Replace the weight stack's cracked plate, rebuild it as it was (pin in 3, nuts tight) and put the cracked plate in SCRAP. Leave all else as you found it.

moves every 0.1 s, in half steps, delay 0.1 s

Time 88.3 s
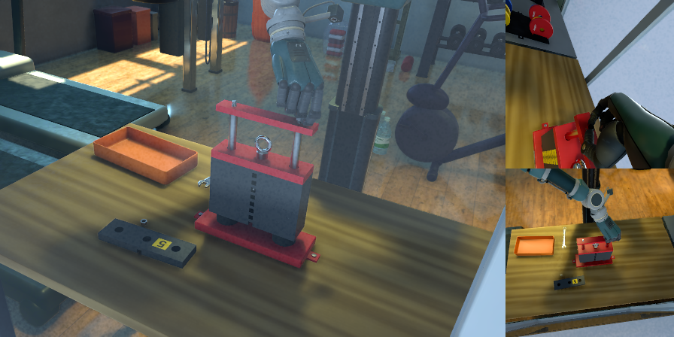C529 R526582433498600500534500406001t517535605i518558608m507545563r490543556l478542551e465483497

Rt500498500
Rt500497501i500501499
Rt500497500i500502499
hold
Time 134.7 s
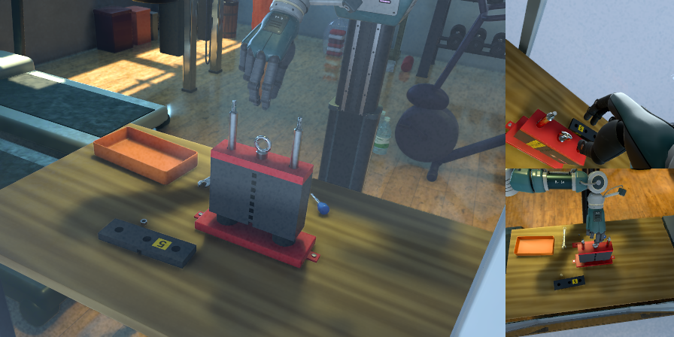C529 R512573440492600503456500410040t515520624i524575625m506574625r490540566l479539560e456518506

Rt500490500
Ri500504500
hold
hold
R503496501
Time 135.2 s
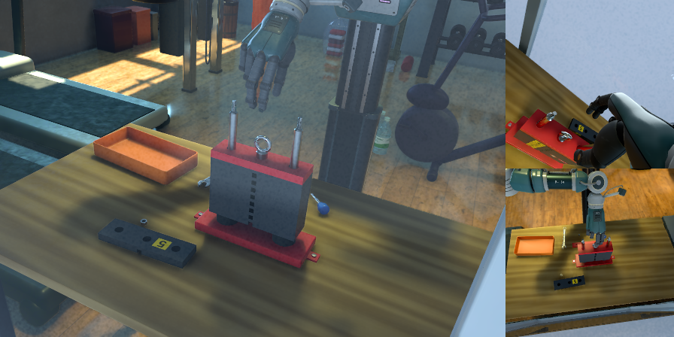C529 R512573440492600503456500410065t515507624i524587625m506587625r490540566l479539560e456518506

R503488501
R503488501
R504500502
R504512502500498500500
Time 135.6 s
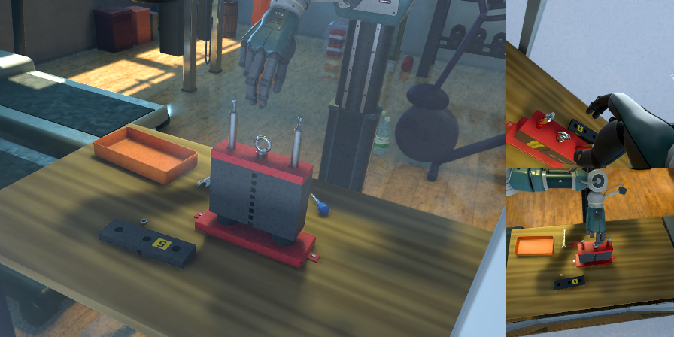C529 R511571440492600503456500410065t515507624i524587625m506587625r490540566l479539560e456517506

R504518502
R503516501
hold
hold
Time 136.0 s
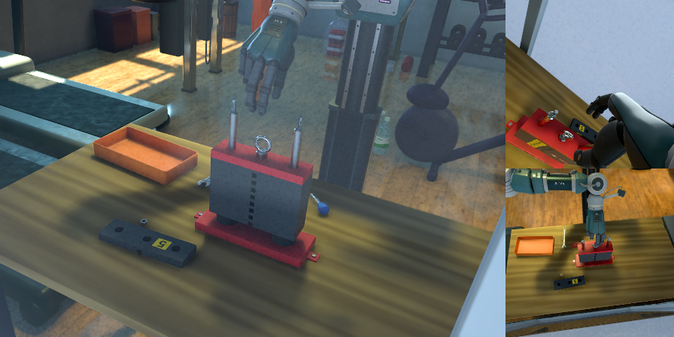C529 R512575440493600503457500410065t515507624i524587625m506587625r490540566l479539560e456519506

hold
R504502502
R504512502e498510501
R503528501e500526500
R503540501e498542501
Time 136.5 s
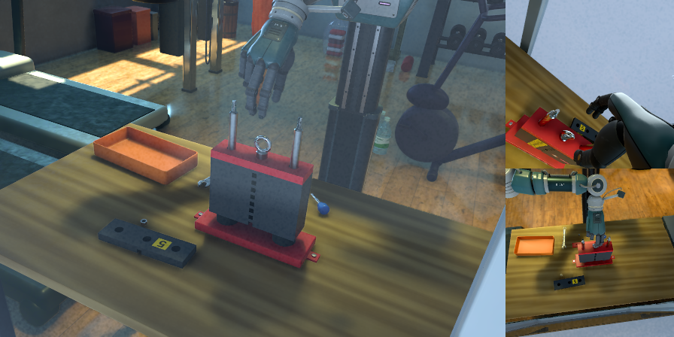C529 R512577440493600503457500410065t515507624i524587625m506587625r490540566l479539560e456520506

R503550501e500552500
R504558502e500556500
R503560501e499558503
R503546501e499548503
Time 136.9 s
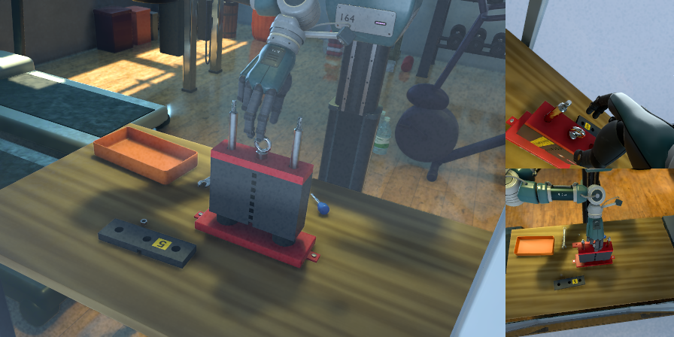C529 R512589440492600503457500410065t515507624i524587625m506587625r490540566l479539560e456530506

R503536501e500536500
R503536501e498538501
R504542502e500544500
R504538502e498542501
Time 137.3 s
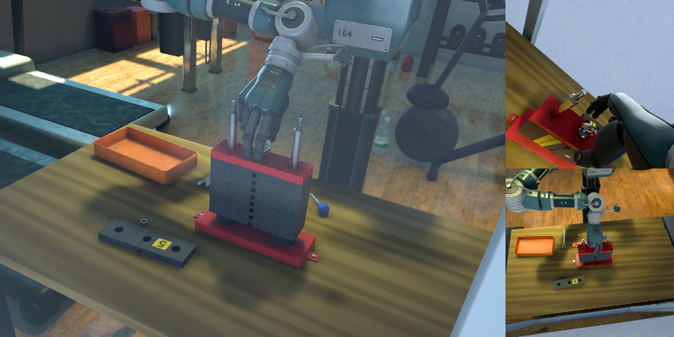C529 R512598440493600503457500410065t515507624i524587625m506587625r490540566l479539560e456539506

R503524501e498534504
R503508501e498516504
hold
hold
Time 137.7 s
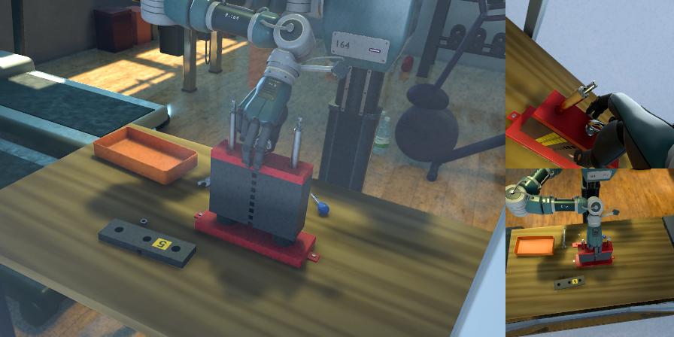C529 R512602440493600503457500410065t515507624i524587625m506587625r490540566l479539560e456546506

hold
R503502501
R502508499
R502512499502500499500
hold
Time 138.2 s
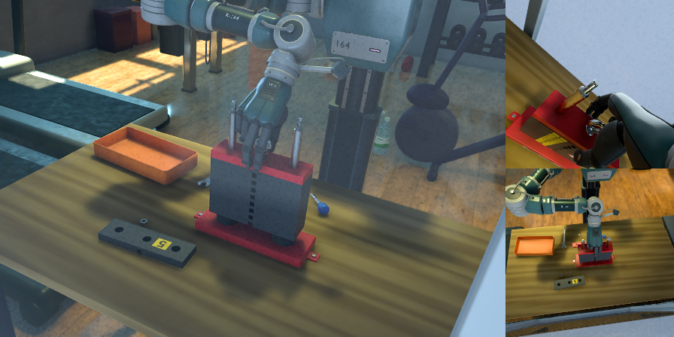C529 R512603439493600503457500410065t515507624i524587625m506587625r490540566l479539560e456546506

R501502502
hold
hold
Rt500504500i500497500m500497500
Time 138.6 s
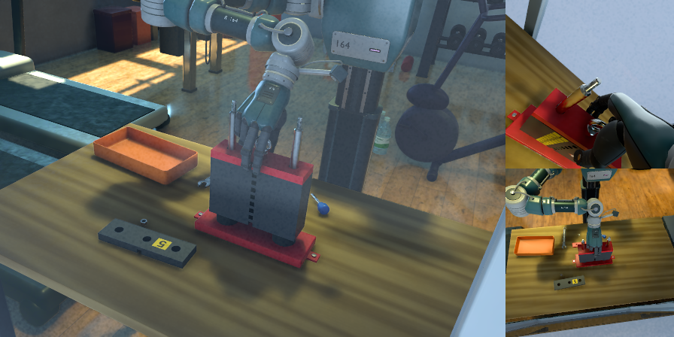C529 R511604440493600504457501410065t515507624i524587625m506587625r490540566l479539560e456547506

Rt500506500i500495500m500495500
Rt500506500i500495500m500495500
Rt500505500i500495500m500495500
Rt500504500i500495500m500495500
Rt500499500i500499500m500499500
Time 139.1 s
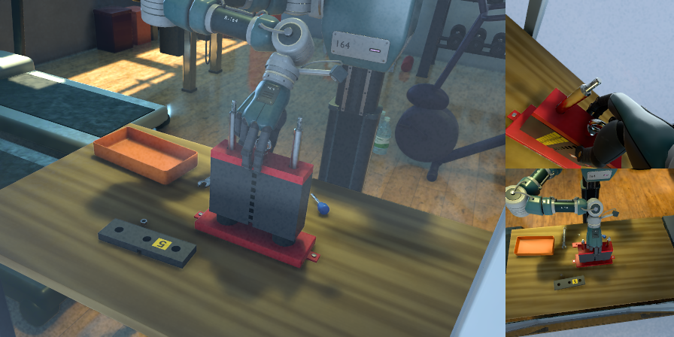C529 R511604439493600504457501410054t515513624i524582625m506582625r490540566l479539560e456547506

Rt501511499i499495500m500495499r500500499l500500499
Rt502524496i499489499m500489497r500500497l500500497
Rt502532493i498484498m500485496l501500497
Rm500485496r500500497
Rt502531492i499482497m500483496r500500497l501501497
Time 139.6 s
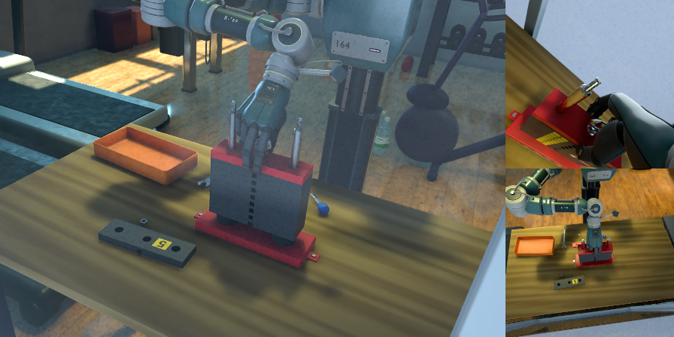C529 R511604440493600504457501410050t515515624i524581625m506581625r490540563l479539557e456547506

Ri499482497
Rr500500497l500500498
Rm499483496r500500497l500500498
hold
hold
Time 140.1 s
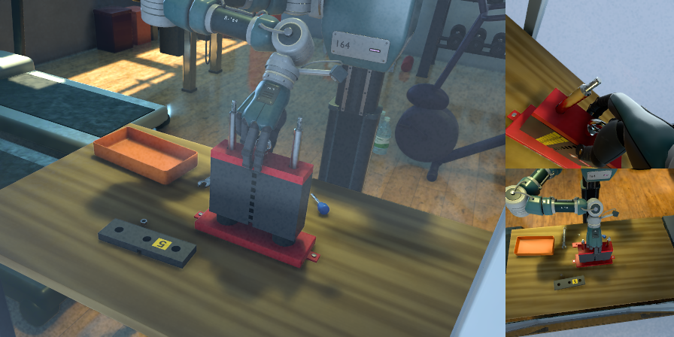C529 R511604440493600504457501410050t515515624i524580625m506580625r490540559l479540554e456547506

R504492502r500501498l500501498
R504484502
R503480501e501480502
Rt502532492r499501499l500501499
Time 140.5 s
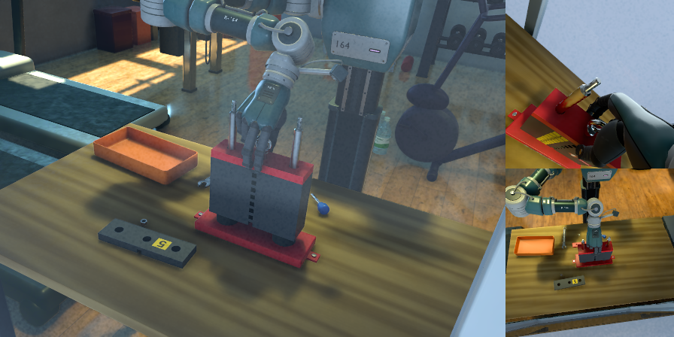C529 R511603440493600505457501410050t515515624i524580625m506580626r490541557l479541551e456546506

R504484500
hold
Rr500502499
hold
R504488500498500501500
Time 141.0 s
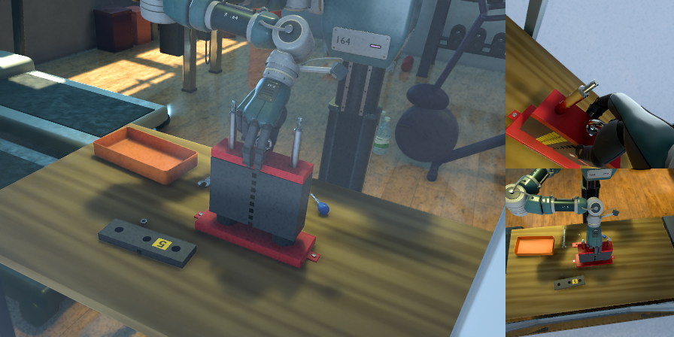C529 R511603440493600504457501410050t515515624i524580625m506580626r490543556l478542551e456545506

R504492500
R503496501496500500500
hold
hold
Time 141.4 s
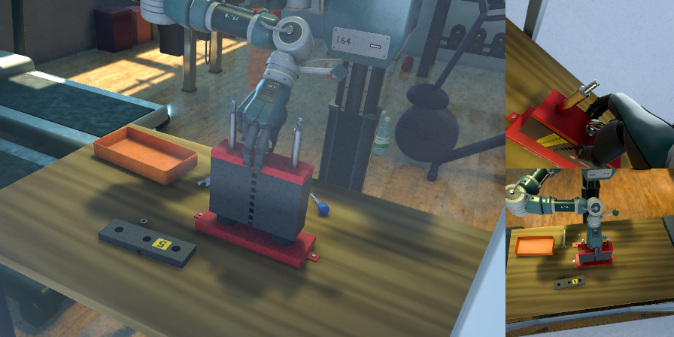C529 R511603439493600502457499410050t515515624i524580625m506580626r490543556l478542551e456545506

R504488502
R506484501
hold
hold
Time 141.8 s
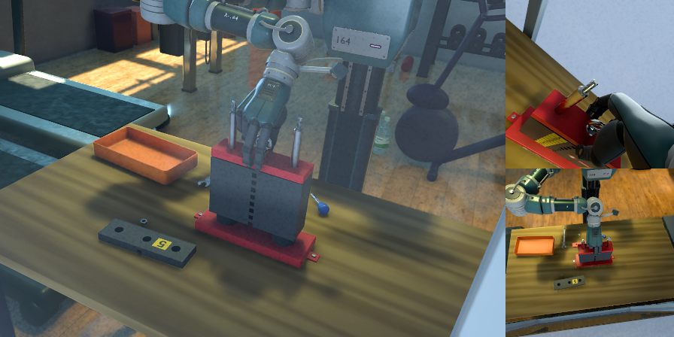C529 R512602439493600502457499410050t515515624i524580625m506580626r490543556l478542551e456545506

hold
R502492503
R502492503500498500500
hold
R503492501
